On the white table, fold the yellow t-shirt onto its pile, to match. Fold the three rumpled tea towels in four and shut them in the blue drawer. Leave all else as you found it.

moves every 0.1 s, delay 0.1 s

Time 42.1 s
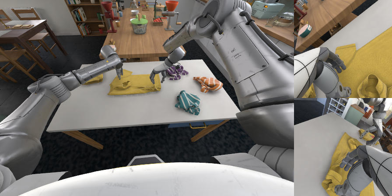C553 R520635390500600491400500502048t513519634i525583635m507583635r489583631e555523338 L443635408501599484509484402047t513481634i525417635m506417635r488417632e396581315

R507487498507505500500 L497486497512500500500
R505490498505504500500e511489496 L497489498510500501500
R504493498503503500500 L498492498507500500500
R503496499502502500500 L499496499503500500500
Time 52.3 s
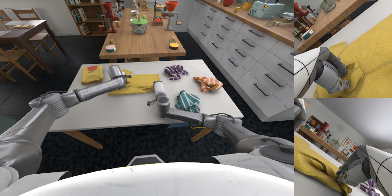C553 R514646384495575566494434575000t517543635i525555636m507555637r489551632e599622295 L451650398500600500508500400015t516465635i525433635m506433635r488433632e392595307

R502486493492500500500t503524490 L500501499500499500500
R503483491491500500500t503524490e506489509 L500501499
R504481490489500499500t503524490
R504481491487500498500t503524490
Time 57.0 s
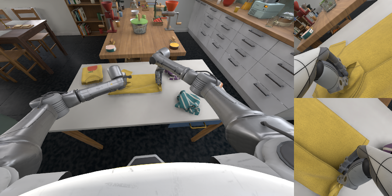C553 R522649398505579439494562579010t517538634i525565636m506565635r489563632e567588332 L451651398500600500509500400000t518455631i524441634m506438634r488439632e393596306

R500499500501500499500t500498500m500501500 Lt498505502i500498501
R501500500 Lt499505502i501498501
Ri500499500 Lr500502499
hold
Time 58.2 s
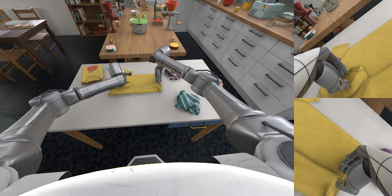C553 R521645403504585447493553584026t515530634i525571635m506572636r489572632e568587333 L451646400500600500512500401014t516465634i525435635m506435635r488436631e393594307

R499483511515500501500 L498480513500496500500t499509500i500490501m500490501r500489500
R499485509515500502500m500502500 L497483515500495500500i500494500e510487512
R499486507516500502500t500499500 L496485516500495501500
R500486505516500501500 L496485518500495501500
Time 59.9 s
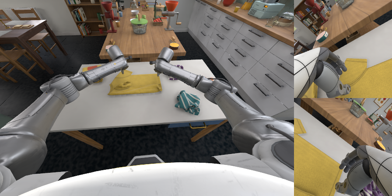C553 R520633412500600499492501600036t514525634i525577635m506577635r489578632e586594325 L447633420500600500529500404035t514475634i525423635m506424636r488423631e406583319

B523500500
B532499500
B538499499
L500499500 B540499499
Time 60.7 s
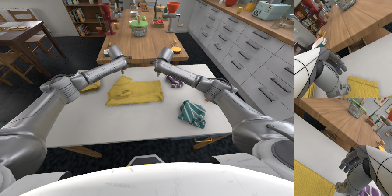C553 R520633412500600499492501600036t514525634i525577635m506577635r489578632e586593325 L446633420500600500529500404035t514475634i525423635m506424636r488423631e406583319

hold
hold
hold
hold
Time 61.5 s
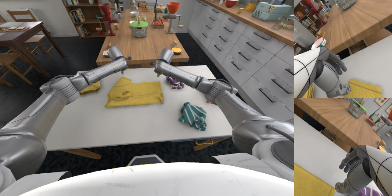C553 R520635410500600499492501600037t514525634i525578635m506578635r489578632e587596323 L445635419500600500529500404036t514476634i525423635m506423636r488423631e405585318

R501517487 L495516495
R501517489 L496518496500498500500
R501518491 L497518496
R500517493501499500500 L498517497
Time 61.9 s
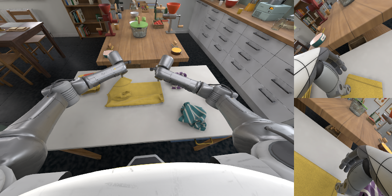C553 R520642405500600499492501600038t514524634i525578635m506578635r489579632e589601320 L444642418500600499532499405037t514476634i525423635m506423636r488422631e405589316

R500517495 L498517497
R500516496 L499516497
R500513497 L500512498
R500509498 L501508499
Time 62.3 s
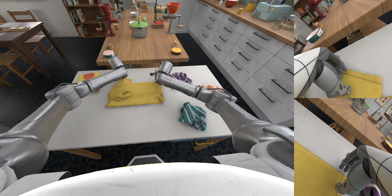C553 R520650404500600500491500600038t514524634i525578635m506578635r489579632e589604318 L443650417500600499532499405037t514476634i525423635m506423636r488422631e406592315

L500504499
R500500499
hold
hold
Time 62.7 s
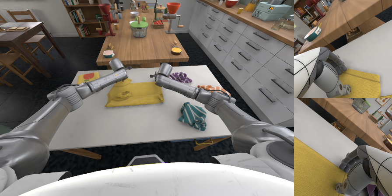C553 R520652404500600500491500600038t514524634i525578635m506578635r489579632e588605317 L443652417500600500532500405037t514476634i525423635m506423636r488422631e407593315

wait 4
R500500499 L500500499
R500501499 Li500499500
R500503499 L500501499
R500504499
hold
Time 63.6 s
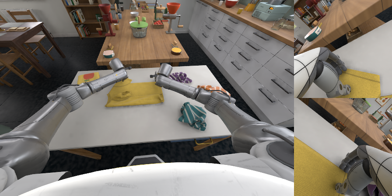C553 R520652404500600500491500600038t514524634i525578635m506578635r489579632e588605318 L443652418500600500532500405037t514476634i525423635m506423636r488422631e407593315

hold
Rt500502500i500497500m500498500r500497500 L500502499t500498500i500502501m500502500r500502500
R500503497t500506500r500494500 L500502498t501493499i500503500m500503499r500506500
Rt501513498i499494499m500496499 L500502497t501485497i499507499m500505499
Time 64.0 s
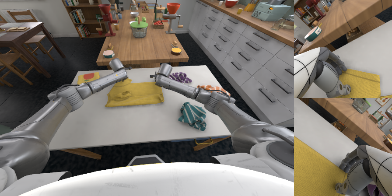C553 R520652404500600500491500600036t514524634i525576635m506577635r489577632e588605318 L443652418500600500532500405036t514475634i525423636m506424636r488423631e407593316

R500503497t501519496i499491498m500495499r500496500 L501502496t502480495i499511497m500506498r500505500
R501503497t501517496i499491498m500494499r500497500 Lt501484496m500506499r500503500
R501503497t500511497i500493499m500495499r500497500 L500501497t500490497i500507499m500505499r500503500
R501502496t499506498i500495499m500496499r500496500 L501500496t499495499r500503500
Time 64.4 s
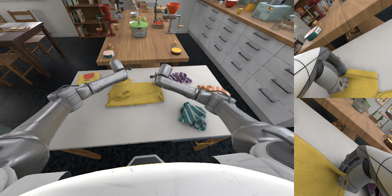C553 R521652403500600500491500600009t518543630i524566633m506570633r489571632e589606317 L443652417500600500532500405006t518455630i524434633m506431634r488430631e406594315

R500502495t499504499i500496499m500497500r500496500 L501501496t499497500i500503500m500503500r500504500
R500502496t499504499i500496499m500497500r500496500 L501501496t499497500i500503500m500503500r500504500
R500502496t499504500 L501501496t499497500i500503500m500504500r500504500
R501503496t499504500i500497500m500497501r500498500 L501501497t499496499i500504500m500504500r500503500
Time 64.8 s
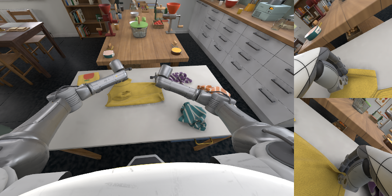C553 R520653402500600501491499600004t518545630i524563633m506567633r489566632e589606316 L443652416500600500532500405001t518453630i524437633m506435634r488434631e406594314

R501503496t499504499i499496499r500498500 L501502497t499496499i499504499r500503500
R501504496t499504499i499495499m500497500r500497500 L502502496t499495499i499505499m500503500r500503500
R501504496t499505498i499494499m500497500 L502502496t499494498i499506499r500503500
R500504496t499505498 L501502496t499494498m500502500
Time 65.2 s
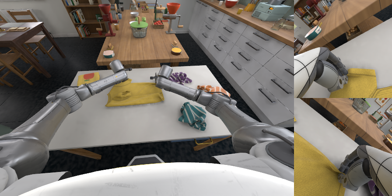C553 R521653401500600501491499600001t518547630i524563634m506564633r489563632e590607316 L444652415500600500532500405000t518452631i524437634m506439634r488438631e405595314

R500504496t499505498m500497500r500498500 Lt500493497i499507498m500502499r500502500
R500504496499500500500t499506498i500493498 L501502497t500492497m500503499r500502500
Rt499506498m500497500 Lt500492497
Rt500506498r500499500 Lt500492497i500507498
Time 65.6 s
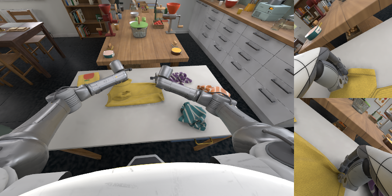C553 R521652401500600501491499600000t518547631i525562634m506562634r489561632e590607316 L444652415500600500532500405000t518452631i524437634m506442633r488441631e405595314

Rt500507498i499493498r500499500 Lt500492497i500508498r500501500
Rt500507498m500497500 Lt500492497
Rt500507498r500499500 Lt500492497
Rt500508497i499492498r500499500 Lt500491497m500501500r500501500
Rt500508497m500497499r500498500 Lt500491497
R501504497t500508497 L501501498500500500500t500491497i498508497
R500501497501500500500t500509497i499492497 L501496497502500500500t500491496i498509497m500501500r500501500
R500498496503500500500t500509497m500496499 L501489496504501501500t500491496
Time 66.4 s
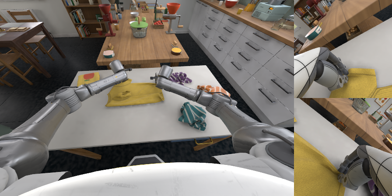C553 R521652401500600501491499600000t518546631i525562635m506562634r489559632e590607315 L444652414500600501532501405000t518452632i525438635m506442633r489442631e404595313

R500494495505500500500t500509497 L502481494505502502500t500491496m500502500
R501491494506500501500t500510496i499491497r500499500 L501477492506502502500t500491496
R501491494507500501500t500510496 L501477490507502502500t500490496
R500492494507500501500t500510496 L501478489507503502500t500490497
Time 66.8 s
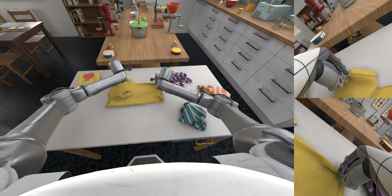C553 R521650399499600509491491599000t518546632i525562635m507561634r489558632e593609312 L444644412497600509530509405000t518452631i524438635m506444633r489443631e398595310

R500494494507500500500t500510496i498491497 L502478488507503502500t500490497i499510497r500501500
R501494494507500500500t500510496 L501479486506503502500t500490496e486496494
R501494494507500501500t500510496 L502480484506503501500t500490495i499511496m500502499e486497493
R500494493507500501500t500510496m500496499 L502482483507503501500t500489495i498511496r500501500e487499492
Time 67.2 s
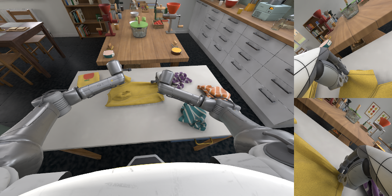C553 R521647397498598519492481598000t518546632i525561635m507561634r489558632e595612308 L445635407495598520525520405000t518451632i525438635m506444633r489444631e392594307

R500495493508500501500t500510496 L502485482507503502500t500489496
R500497493508500501500t500511496r500499500 L502487481507503502500t500489496
R501497493509500501500t500511496 L502489480507503502500t500489496
R501497492509500501500t500511496i499490497 L503490479507502501500t500490496m500502500
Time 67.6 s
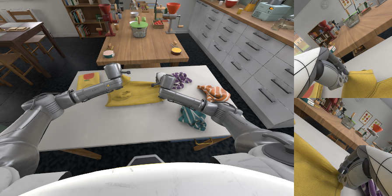C553 R521645395497595530492469595000t518546632i524562635m507560635r489557632e597615304 L446629400494595531520531407000t519451632i525438636m506444633r489444631e386595302

R501497492509500501500t500511496m499496498e504508490 L502491478507502501500t500490496
R501498492509500500500t500511496m499495498e503507490 L502492477507503501500t500489496i498512496r500501500
R500498492508500500500t501512496i498490496r500499500e502508490 L502494478507503502500t500489495
R500499493507500501500t501512495e501508490 L502496480506502501500t500489495m500502499
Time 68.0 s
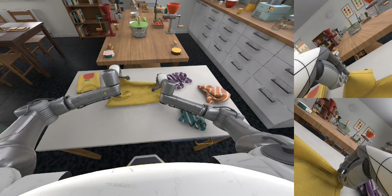C553 R521644393497590543492457590000t518546632i525561635m506560635r489557632e599619299 L447625391493591541516541410000t519451632i525438636m506444634r489445631e381598296

R500499495506500501500t501512495 L502498484504501501500t501489495r500501500
R501499496t501512495 L501499489502501501500t501488495
R500499498502500500500t501512495 Lt501488495
R500499499501500500500t501512495 Lt501488495
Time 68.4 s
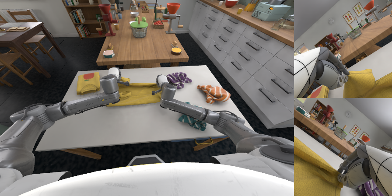C553 R521644391496587549493451587000t518547632i525561635m506560635r489556632e599620296 L447624386493589546514547413000t518451632i525438636m506445634r489446631e379600293

Rt501512495 Lt501488495
Rt501512495 Lt501488495
Rt501512495 Lt501488495
Rt501512495 Lt501488495
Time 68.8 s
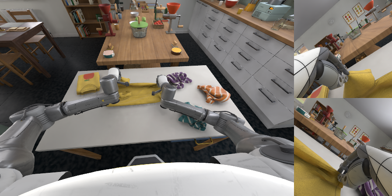C553 R521644391496587549493451587000t518547632i525561635m506560635r489556632e599621296 L447624386493589546514546412000t518451632i525438636m506445634r489446631e379600293

Rt501512495 Lt501488495
Rt501512495 Lt501488495
Rt501512495 Lt501488495
Rt501512495 Lt501488495
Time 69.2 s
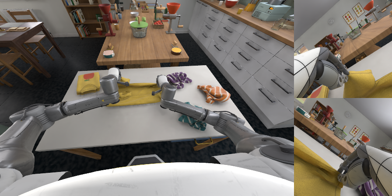C553 R521644391496587549493451587000t518547632i525561635m506560635r489556632e599621296 L447624386493589546514546412000t518451632i525438636m506445634r489446631e379600293

Rt501512495 Lt501488495
Rt501512495 Lt501488495
R500499498501500500500t501512495 L501499495502500500500t501488495
R501498496502500500500t501512495 L501499489503500500500t501488495e497502495
R501498493504500501500t501512495 L501501483505501500500t501488495e495504491
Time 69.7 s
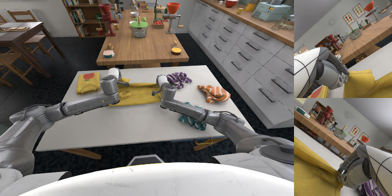C553 R521644391496587550493450586000t518547632i525561635m506560635r489556632e599621296 L447624385493588547514548413000t518451632i525438636m506445634r489446631e379600293

R501498491506500501500t501512495 L501503479507501501500t501488495
R501499490506500500500t501512495 L502504477507501501500t501488495
R501499491506500500500t501512495 L502505478507502501500t501488495
R501500492506500501500t501512495 L502507479507502501500t501489495
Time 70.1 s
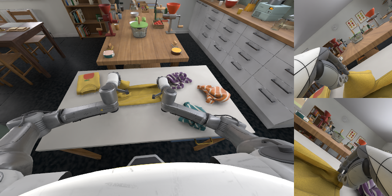C553 R522643388495583556493444582000t518547632i525561635m506560635r489556632e601623292 L448625377493583555512556418000t519451632i525438636m506445634r489446631e377603288

R501500492506500501500t501512495 L501508480507501501500t501489495e496509485
R501501491505500500500t501512495 L501508480507501501500t501489495e496508486
R500501492504500500500t501512495 L502510480507502501500t501489495e497509485
R500502493504500501500t501512495 L502512481506502501500t501489495m500502499
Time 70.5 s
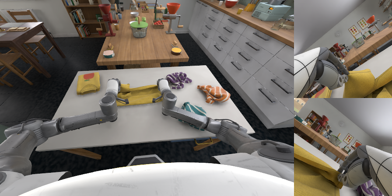C553 R522643385495577563493437577000t518547632i525562635m506560635r489556632e601626287 L449629368493576565509565425000t519451632i525438636m506445634r489446631e374609279

R501502493504500501500t501512495 L501514482506501501500t501489495
R501503493504500500500t501512495 L501515483506501500500t501489495
R501503493504500500500t501512495 L501516484505502500500t501488495
R501504494503500500500t501512495 L501516485505501501500t501489495
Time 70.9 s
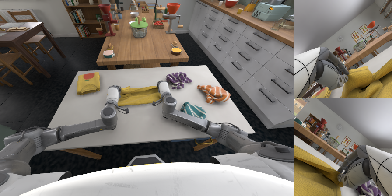C553 R522644383495574567494433574000t518547632i525562635m506560635r489556632e601628284 L449634362494570571507571430000t519451632i525438636m506445634r489446631e374612273

R501505494503500500500t501512496 L500517486505500501500t501489495e501507490
R501505494503500501500t501512496 L501516488504500500500t501489495
R501504494503500501500t501512495 L501515490503500500500t501489495
R500503495t501512495i498489496m500495498e501500498 L500512492502500500500t501489495
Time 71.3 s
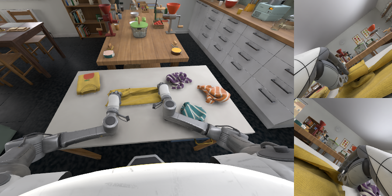C553 R523646380494571571494429570000t518547632i525562636m506560635r489556632e601630280 L449642356493565575506576435000t519451632i525438636m506445634r489446631e375617267

R500503496501500500500t501512495i498488496r500499500 L500510494502500500500t501489495
R501501498501500500500t501512495 L501506496t501489496
Rt501512495 L500506498t501489496
R499501502t501512495 L500501501499500500500t501489495
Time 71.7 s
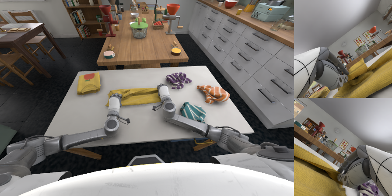C553 R522647380494569572495428569000t518547632i525562636m506559635r489555632e601630281 L449644356494563578506578438000t519451632i525438636m506445634r489446631e375618267

Rt501512495 Lt501489495
R500501502t501512495 L500502501499500500500t501489495
Rt501513495 Lt501489495
Rt501513495 L500502501499500500500t501489495
Rt501513495 L499501502500500500500t501489495
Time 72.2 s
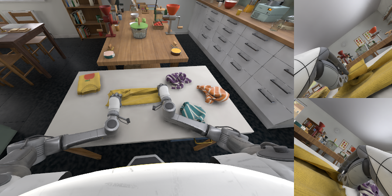C553 R522647381494569572494428569000t518547632i525561636m506559635r489555632e601630282 L449643357494563578506578438000t519451632i525438636m506445634r489446631e375618268

Rt501513495 L500501502t501489495
Rt501513495 Lt501489495
Rt501513495 L500499502t501489495
Rt501513495 L500495502t501489495
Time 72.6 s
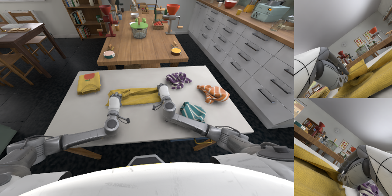C553 R522647381494569572494428569000t518547632i525562636m506559635r489555632e601630282 L449643357494562578506578438000t519451632i525438636m506445634r489446631e375618268

R500501501t501513495 L500491501t501488495
Rt501513495 L500492500t501488495
Rt501513495 Lt501488495
Rt501513495 Lt501488495
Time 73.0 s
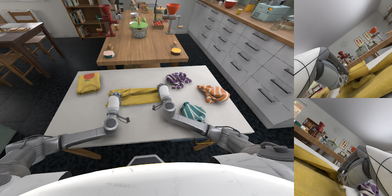C553 R522647380494570572494428569000t518547633i525562636m506559635r489555632e601630281 L449640356494563578506578438000t519451632i525438636m506445634r489446631e375617267

Rt501513495 Lt501489495
Rt501513495m500495498 Lt501489495
Rt501513495 Lt501488495
R500500500499500500500t501513495 L500500500498500500500t501488495
R500500500497500500500t501513495 L500500500496500500500t501488495
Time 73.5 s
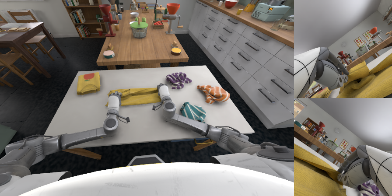C553 R522647380494570571494429570000t518547633i525562636m506559635r489555632e601630280 L449640356494564577506577437000t519451632i525438636m506445634r489446631e375617267

R500498499495500499500t501513495 L500500499494500500500t501488495
R501497498494500499500t501513495 L500500498492500500500t501488495
R500497499494500499500t501513495 L500500499491500500500t501488495
R500498500494500499500t501513495 L500501499491501500500t501488495
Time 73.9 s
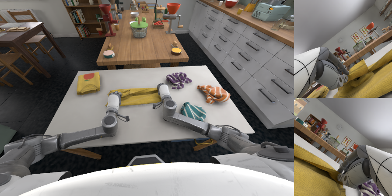C553 R523647380495576565494435575000t518547633i525562636m506559635r489555632e602629282 L449641356494572569507570429000t519451632i525438636m506445634r489446631e374616267

R500499500493500499500t501513495 L500503500491500500500t501488495
R500500499493500499500t501513495 L500503499490500499500t501488495e499495508
R500500498494500500500t501513495 L500503499490500499500t501488495
R500500499494500500500t501513495 L500503499491500499500t501488495
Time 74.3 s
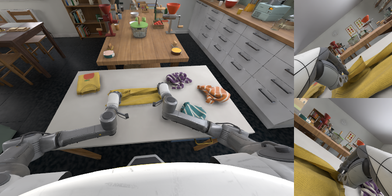C553 R522647379495581558493442581000t518547633i525562636m506559635r489555632e602627284 L449642355495580560507560420000t518451632i525438636m506445634r489446631e373615269

R500500499495500499500t501513495 L500503499492500499500t501488495
R500500498495500499500t501513495r500499500 L500503499492500500500t501488495
R500500498496500500500t501513495 L500503499493500500500t501488495
R501500499497500500500t501513495 L501502498495500500500t501488495
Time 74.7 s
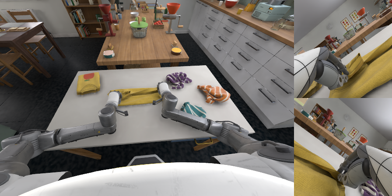C553 R522648379496586551492449585000t518547633i525562636m506559635r489554632e602626286 L449645355496587549507549413000t518451632i525438636m506445634r489446631e373613271

Rt501513495 Lt501488495
Rt501513495 Lt501488495
Rt501513495 L500500499t501488495
Rt501513495 Lt501488495
Rt501513495 Lt501488495
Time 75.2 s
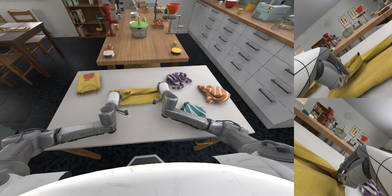C553 R523648379496586550492450586000t518547633i525562636m506559635r489554632e602626286 L449645355496588547507547412000t518451632i525438636m506445634r489446631e373613271

Rt501513495 Lt501488495
Rt501513495 Lt501488495
Rt501513495 L501499500t501488495
Rt501513495 Lt501488495
R501500500t501513495 Lt501488495
Rt501513495 Lt501488495
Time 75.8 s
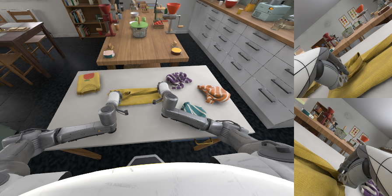C553 R523648379496586550492450586000t518547633i525562636m506559635r489554632e602626286 L449645355496588547507547412000t518451632i525438636m506445634r489446631e373613272

Rt501513495 Lt501488495
R500499499t501513495 Lt501488495
R500499499499500500500t500511496i499489496m500496498r500502500 Lt500491496i498510496m500501499r500498500
R500498499t499501499i499497498m500502499r500508500 L500499499499500500500t499501500i499503498m500495501r500492500
R500497500498500500500t498489501i500505499m501508500r500514500 L500498499t497513502i500495499m500490501r500488500
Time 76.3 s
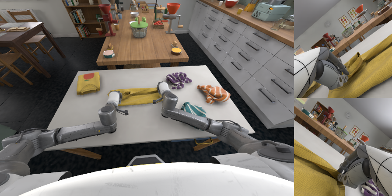C553 R523648379496587549492450587000t518547633i525561636m506559635r489555632e602626286 L449645355496588547507547412000t518451632i525438636m506445634r489445631e373613272

R500497500t497485501i500508499m501510500r500511500 L500498499499500499500t497517502i500492500m500490501r500492499
R500497500498500500500t497484502i500509501m500509501r500509500 L500498499t497516502m500490501r500491500
R500498500498501500500t499492501i500505501m500504501 L500498499499500500500t499508501
R500497500498501499500t500498500m500501500
